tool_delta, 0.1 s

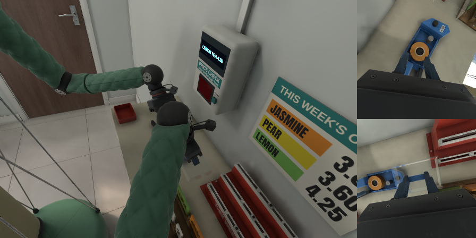R 85 497 370, 35 93 15, 41 0 -91, 39. L 2 540 569, 38 82 -43, -74 -2 -67, 40. Camera 1470, 5 67 74, 100 -8 0

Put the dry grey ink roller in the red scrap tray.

R500500500500500500461 L522515516508490488500
